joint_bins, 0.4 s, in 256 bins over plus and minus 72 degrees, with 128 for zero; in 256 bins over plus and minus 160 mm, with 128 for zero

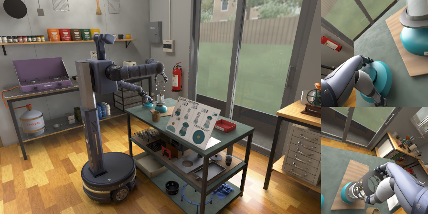R joints 95 29 -90 102 59 -102 102, 573 -126 1063, 0 -1 -100, 83 -56 0, 84, tips 15 -1 124, 21 99 126, 4 97 125, -13 95 122, -28 95 106. L joints 49 25 -82 92 17 -70 77, 545 61 765, 0 0 -100, -100 -1 0, 96, tips 15 21 118, 21 -109 123, 4 -110 124, -12 -107 121, -28 -103 103. Torso joints 717. Base. Camera -606 -1650 1503, 57 74 -35, 79 -61 -1

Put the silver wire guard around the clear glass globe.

125 130 128 131 125 131 131 184 128 128 128 128 128 128 128 128 128 128 128 128 128 128 128 128 128 128 128 128 128 128 255 128 128 128 128 128 128 128 128 128 128 128 128 128 128 128 128 128 128 128
